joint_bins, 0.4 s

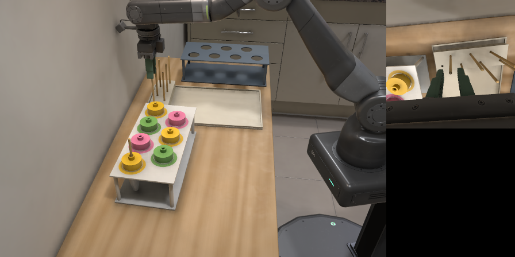R joints 21 53 42 0 84 -5, 660 -306 159, 0 0 -100, -29 -96 0, 24. Torso joints 451. Base. Camera 695 778 737, -12 -79 -60, -99 16 -1

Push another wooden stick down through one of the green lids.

128 131 134 128 119 128 57 128 128 128 128
